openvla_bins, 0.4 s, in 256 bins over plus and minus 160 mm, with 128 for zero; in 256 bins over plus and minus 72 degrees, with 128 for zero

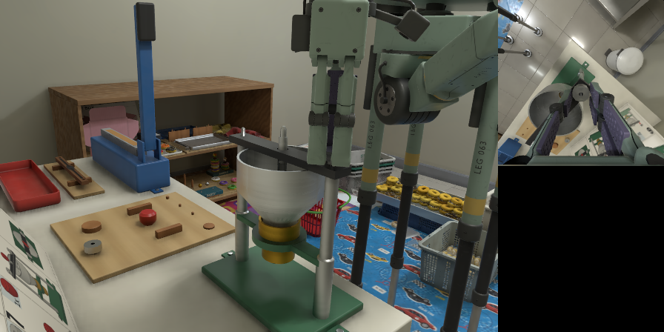R 91 -25 455, -1 95 31, -22 30 -93, 30. Camera 1158, 1 -95 -31

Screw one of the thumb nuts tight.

128 128 128 127 204 153 26
